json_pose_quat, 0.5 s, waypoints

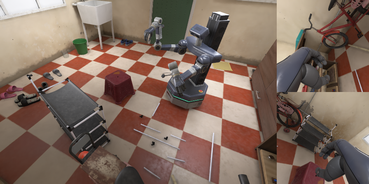R 540 -197 807, 26 14 -96, 82 48 29, 32, tips 15 23 124, 23 70 126, 6 70 125, -10 40 66, -21 39 59. L 485 547 656, -36 45 -82, -45 -85 -28, 28, tips 15 -25 124, 24 -68 125, 6 -68 125, -10 -40 66, -22 -39 59. Base. Camera 1018 1235 1392, -19 -72 -67, -97 25 1
{"right": {"position": [0.540, -0.197, 0.807], "rotation": [0.076, 0.492, 0.858, 0.128], "gripper": 0.032, "thumb": [0.015, 0.023, 0.124], "index": [0.023, 0.070, 0.126], "middle": [0.006, 0.070, 0.125], "ring": [-0.010, 0.040, 0.066], "little": [-0.021, 0.039, 0.059]}, "left": {"position": [0.485, 0.547, 0.656], "rotation": [0.195, -0.934, 0.190, 0.232], "gripper": 0.028, "thumb": [0.015, -0.025, 0.124], "index": [0.024, -0.068, 0.125], "middle": [0.006, -0.068, 0.125], "ring": [-0.010, -0.040, 0.066], "little": [-0.022, -0.039, 0.059]}, "base": [0.000, 0.000, 0.000]}

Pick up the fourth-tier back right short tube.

{"right": {"thumb": [0.015, 0.024, 0.124], "index": [0.023, 0.071, 0.125], "middle": [0.006, 0.071, 0.125]}, "left": {"position": [0.484, 0.548, 0.656], "rotation": [0.196, -0.934, 0.190, 0.231], "index": [0.024, -0.069, 0.125], "ring": [-0.010, -0.040, 0.067], "little": [-0.021, -0.039, 0.059]}, "base": [0.021, 0.058, -0.099]}
